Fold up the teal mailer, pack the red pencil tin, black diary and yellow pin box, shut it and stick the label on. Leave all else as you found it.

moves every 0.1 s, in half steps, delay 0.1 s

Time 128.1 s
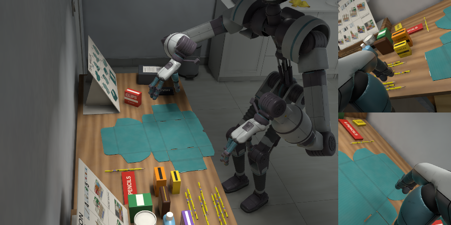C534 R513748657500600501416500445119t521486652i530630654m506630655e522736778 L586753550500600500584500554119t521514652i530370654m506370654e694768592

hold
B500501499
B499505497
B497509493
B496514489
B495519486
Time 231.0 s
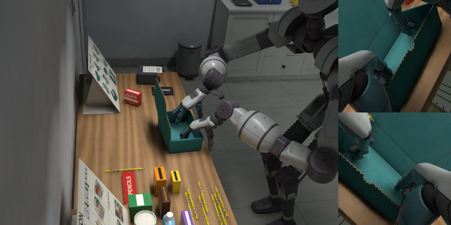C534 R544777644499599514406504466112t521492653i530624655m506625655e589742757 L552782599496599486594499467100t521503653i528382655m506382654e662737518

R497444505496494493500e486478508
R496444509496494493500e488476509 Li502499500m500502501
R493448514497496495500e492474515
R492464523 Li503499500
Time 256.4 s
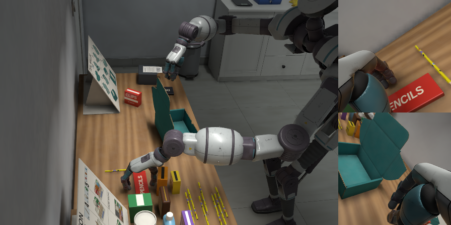C534 R522742687494600493438491422004t521546654i530570654m506571654e605710803 L487781530498600500599502516076t522490654i530394655m506394654e629719528

L501518498
hold
hold
Lt500500501
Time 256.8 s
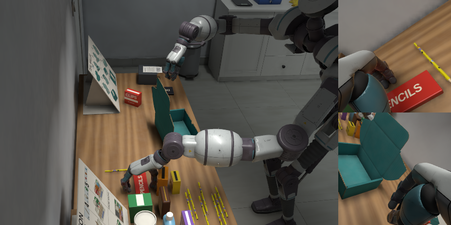C534 R523741687494600493438491422004t521546654i530570654m506571654e606710803 L488783530498600500599502516076t521490653i530394655m506394654e629720529

Lt500496501i500501500m500502500
L502504499t500494501i500504500m500505500
L502502499t500495500
L499502498i500504500m500505500
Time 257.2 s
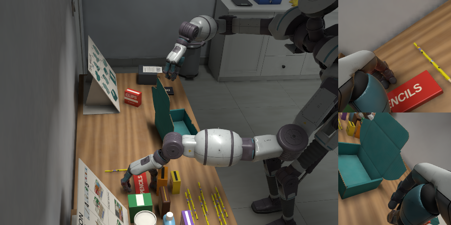C534 R522742687494600493438491422004t521546654i530570654m506571654e605710803 L488783530499600500599501516071t521488654i530396655m506397654e629720529

Lt500497500i500505500m500505500
Lt500496500m500505500
L500502500t500496500i500505500m500505500
Lt500496500i500505500m500505500
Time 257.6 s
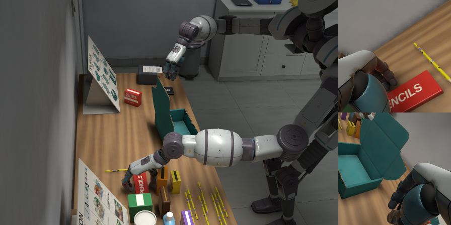C534 R522741687494600493438491422004t521546654i530570654m506571654e605710803 L488783530499600500599501516064t521486653i530401655m506403654e629720529

Lt500496500i500506500m500505500
Lt500495500i500506500m500505500
Lt500495500i500506500m500505500
Lt500499500i500506500m500505500
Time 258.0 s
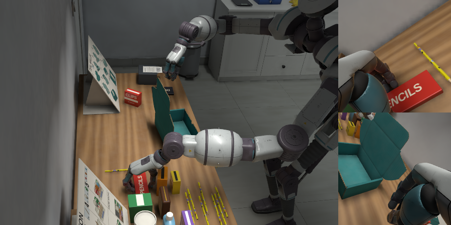C534 R522741687494600493438491422004t521546654i530570654m506571654e605710803 L488783530498600500599502516055t521483653i530408655m506409654e629720529

Lt500499500i500502500m500501500
Lt501490499i500506499m500502499
Lt501480497i500510497m500504498
Lt502473495i500515496m500507497
Lm500507498
Lt502474495i499516496m500509498
hold
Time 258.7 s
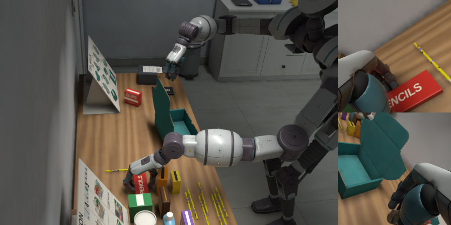C534 R522741687494600493438491422004t521546654i530570654m506571654e605710803 L488783530498600500599502516049t521481653i530411654m506411654e629720529

L500498500
L500482500
L500462500e503480487
L500438500
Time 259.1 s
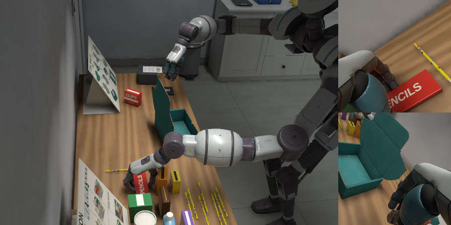C534 R522742687494600493438491422004t521546654i530570654m506571654e606710803 L488782530498600500599502516049t521481653i529411654m505411654e629720529

L500420500
L501406504
L505400509
L514402523e506462478
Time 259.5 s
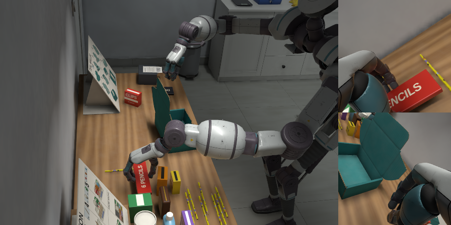C534 R522742687494600493438491422004t521546654i530570654m506571654e606710803 L488766530498600500599502516049t521481653i529411654m505411654e630714525

L528410536e516466473
L555430537500498500500e538480463
L580454536e558490453
L595478530501498498500
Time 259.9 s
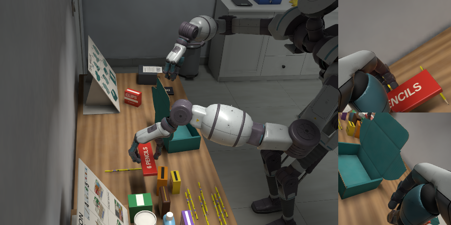C534 R522742687494600493438491422004t521546654i530570654m506571654e605710803 L497746538497600499599503517049t521481653i529411654m505411654e638707516

L600492527501498498500t501475496
L602500524501498498500
L604500526501498498500
L602500526501498498500e577490463
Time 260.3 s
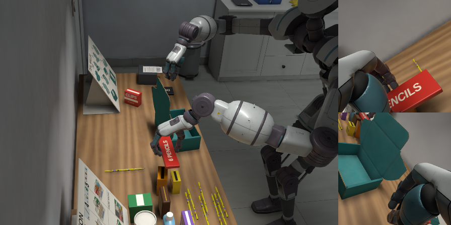C534 R522742687494600493438491422004t521546654i530570654m506571654e606710803 L516744543497600499598503518049t521481653i529411654m505411654e651708508

L602502526501498498500e576484465
L603502528501498498500
L599504536501498496500
L579502555501496496500
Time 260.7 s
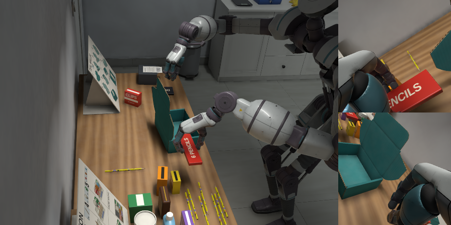C534 R522742687494600493438491422004t521546654i530570654m506571654e606710803 L538744549497600499598504520049t521481653i529411654m505411654e668705501

L556502576501496498500
L519504592e461516517
L485504599501498498500e427524530
L465502602501498498500e408530543
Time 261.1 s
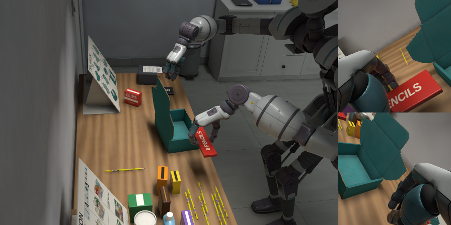C534 R523741687494600493438491422004t521546654i530570654m506571654e605710803 L550744566497600499597503523049t521481653i529412654m505411654e666708502

L459500600499498498500e404530551
L458500598499498498500e405528555
L460502600500498500500e410526557
L458500598500498500500e411520563
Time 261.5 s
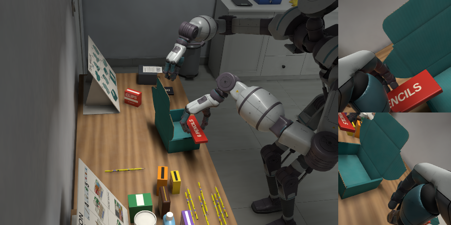C534 R522742687494600494438491422004t521546654i530570654m506571654e605710802 L542744585498600499597502524049t521481653i529412654m505411654e650713511

L460502598500498500500e414518566
L461506595500496500500t500474496e423518566
L467516592e433520566
L481532582e451524557
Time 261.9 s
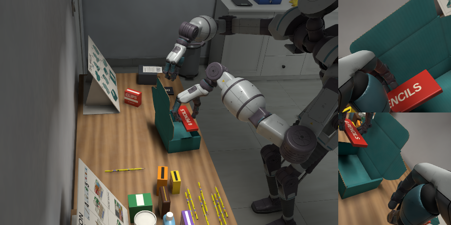C534 R522742687494600494438491422004t521546654i530570654m506571654e605710802 L533745608499600500596501527049t520481653i529412654m505411654e628718529

L493550568501498502500e471532545
L505556548e488532532
L510550530
L508530514
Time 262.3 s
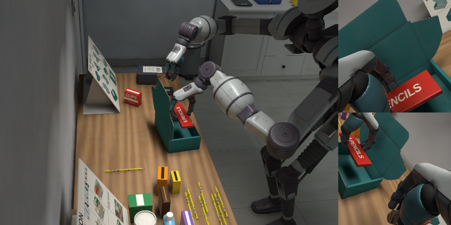C534 R522741687494600493438491422004t521546654i530570654m506571654e605710803 L531755622498600499596502528049t520481653i529412654m505411654e624725536

L503510505500500500500
hold
L500500500
hold
